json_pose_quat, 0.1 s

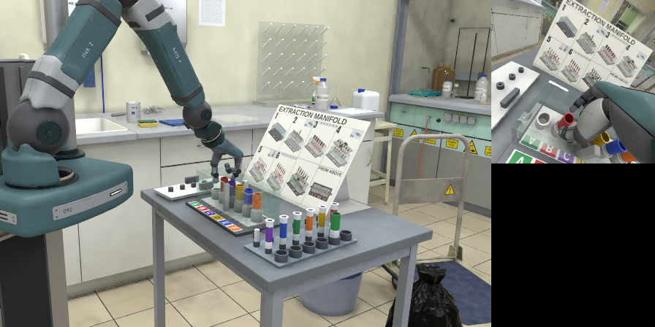R 211 498 92, -19 12 -97, 60 80 -2, 21, tips 15 22 124, 16 72 125, 6 43 73. Base. Camera 827 -632 464, -43 87 -25, 89 45 3
{"arm": {"position": [0.211, 0.498, 0.092], "rotation": [0.111, -0.316, -0.942, -0.027], "gripper": 0.021, "thumb": [0.015, 0.022, 0.124], "index": [0.016, 0.072, 0.125], "middle": [0.006, 0.043, 0.073]}, "base": [0.000, 0.000, 0.000]}

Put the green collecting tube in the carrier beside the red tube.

{"arm": {"position": [0.211, 0.498, 0.110], "rotation": [0.110, -0.316, -0.942, -0.027], "index": [0.015, 0.073, 0.125], "middle": [0.006, 0.043, 0.074]}}
